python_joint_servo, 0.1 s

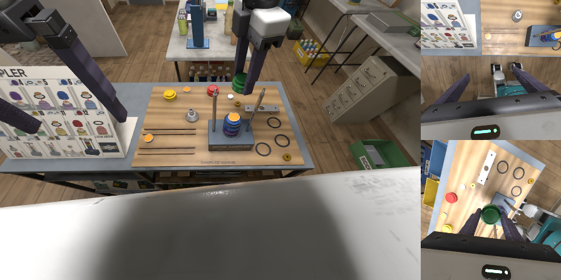R joints 115 31 -101 95 -69 91 -40, 461 -131 227, 0 -1 -100, -98 -21 0, 57. L joints 150 49 -114 123 -46 92 -110, 302 197 307, 0 0 -100, 7 -100 0, 128. Torso joints 375. Base. Head -6 60. Camera 136 -6 487, 49 -5 -87, -10 -99 0
right.servo_j([2.009, 0.541, -1.758, 1.650, -1.201, 1.593, -0.701])
right.gripper.move(0.057)
left.servo_j([2.616, 0.856, -1.985, 2.140, -0.809, 1.604, -1.925])
left.gripper.move(0.128)
torso.move(0.375)
base.move(0.000, 0.000, 0.000)
head.move(-0.101, 1.051)

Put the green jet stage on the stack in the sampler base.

right.servo_j([2.049, 0.538, -1.759, 1.773, -1.154, 1.564, -0.497])
right.gripper.move(0.051)
left.servo_j([2.616, 0.855, -1.985, 2.138, -0.808, 1.604, -1.925])
